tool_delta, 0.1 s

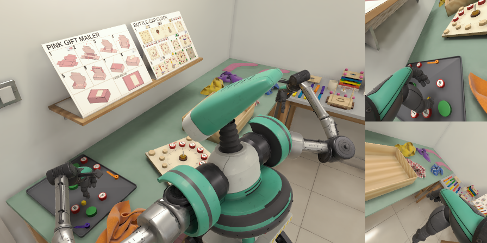R 501 617 1098, -2 100 0, 11 1 99, 96, tips 15 -12 123, 21 106 124, 4 106 125, -13 107 122, -28 104 102. L -350 735 643, 1 100 1, 5 1 -100, 37, tips 15 -21 124, 24 -73 125, 7 -73 126, -10 -40 66, -21 -39 60. Base. Camera 824, 0 55 84, 100 -1 0

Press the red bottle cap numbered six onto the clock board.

R500500500t500500500 L455517519500499474499t499501500m500500500r500500500l500500500 B500500500
